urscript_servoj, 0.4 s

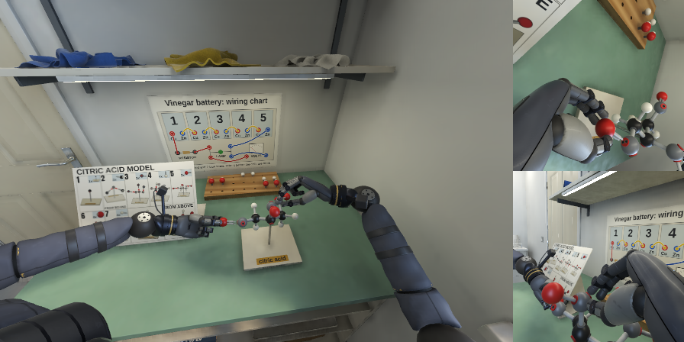R joints 48 8 -33 77 106 -67 -26, 525 101 229, -41 73 -55, 40 69 61, 4, tips 15 37 125, 23 56 125, 6 57 125, -10 40 66, -22 39 60. L joints -46 77 21 116 140 -24 55, 448 292 130, 29 -96 3, -63 -17 76, 21, tips 15 -27 124, 24 -64 125, 6 -63 125, -10 -43 56, -22 -42 51. Torso joints 709. Base. Head 22 33. Camera 134 33 590, 78 31 -55, 37 -93 0
servoj([0.8406, 0.1400, -0.5784, 1.3464, 1.8431, -1.1609, -0.4546]) # right
rq_move(243) # right
set_thumb([0.015, 0.037, 0.125]) # right
set_index([0.023, 0.056, 0.125]) # right
set_middle([0.006, 0.057, 0.125]) # right
set_ring([-0.010, 0.040, 0.066]) # right
set_little([-0.022, 0.039, 0.060]) # right
servoj([-0.8019, 1.3519, 0.3635, 2.0180, 2.4366, -0.4274, 0.9539]) # left
rq_move(199) # left
set_thumb([0.015, -0.027, 0.124]) # left
set_index([0.024, -0.064, 0.125]) # left
set_middle([0.006, -0.063, 0.125]) # left
set_ring([-0.010, -0.043, 0.056]) # left
set_little([-0.022, -0.042, 0.051]) # left
set_torso([0.709])
set_base([0.000, 0.000, 0.0000])
set_head([0.3823, 0.5795])

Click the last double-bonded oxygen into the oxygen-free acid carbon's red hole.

rq_move(244) # right
set_middle([0.007, 0.057, 0.125]) # right
set_ring([-0.010, 0.041, 0.066]) # right
servoj([-0.8014, 1.3519, 0.3622, 2.0165, 2.4401, -0.4286, 0.9494]) # left
rq_move(238) # left
set_thumb([0.016, -0.034, 0.122]) # left
set_index([0.023, -0.062, 0.124]) # left
set_middle([0.006, -0.059, 0.124]) # left
set_ring([-0.010, -0.042, 0.058]) # left
set_little([-0.022, -0.041, 0.053]) # left
set_base([0.000, 0.000, -0.0003])
set_head([0.3798, 0.5798])
